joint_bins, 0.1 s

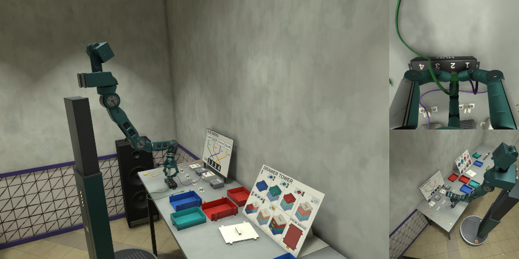R joints 4 20 62 -26 -110 -55, 427 -56 45, -3 10 -99, 70 71 5, 11, tips 0 -16 138, 14 8 138, -8 4 134. Torso joints 821. Base. Camera -498 -1641 825, 58 78 -23, 79 -61 -6

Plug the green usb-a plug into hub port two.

128 128 129 128 128 128 0 128 128 128 128 128 128 128 128 128 128 128 128 128
